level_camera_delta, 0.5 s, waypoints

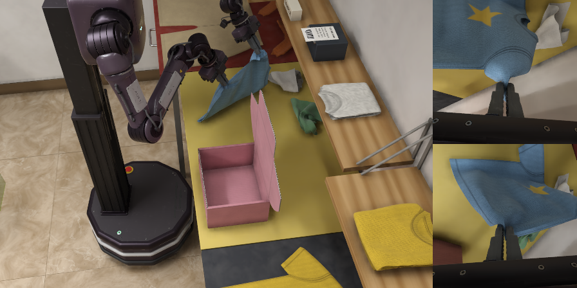R 19 1173 1342, 41 90 15, 51 -36 78, 4. L 152 1138 1483, 51 82 -27, 58 -10 81, 4. Base. Camera 1397, -1 75 66, 100 1 0

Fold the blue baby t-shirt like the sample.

R559455512485476480502 L507447545495471493502 B500500500
